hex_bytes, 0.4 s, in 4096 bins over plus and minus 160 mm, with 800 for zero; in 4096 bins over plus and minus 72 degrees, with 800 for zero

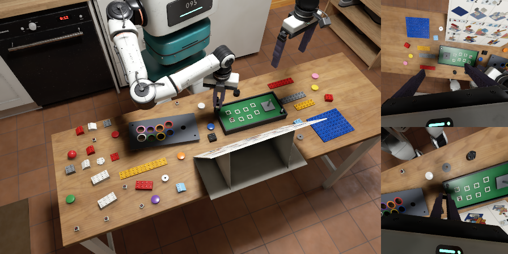R 108 941 745, -1 100 0, 99 1 -15, 13. L 352 723 792, 0 100 0, -82 0 -57, 128. Base. Camera 1046, -1 83 55, 100 1 0

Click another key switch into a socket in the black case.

88EA359038087FF5BFFFF800800800800800800000800800800
